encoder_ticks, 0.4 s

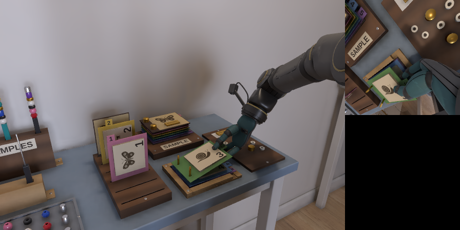R joints 52 40 22 82 20 80 51, 463 -129 54, 4 97 -24, 3 -24 -97, 3, tips 13 30 104, 17 45 105, 4 45 105. Torso joints 425. Base. Camera 48 268 399, 77 -50 -40, -55 -84 -2
2641,2507,2293,2981,2281,2962,2629,3,13,30,104,17,45,105,4,45,105,425,0,0,2048

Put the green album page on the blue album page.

2641,2507,2293,2980,2280,2962,2629,6,13,28,104,17,48,105,4,47,105,425,0,0,2048
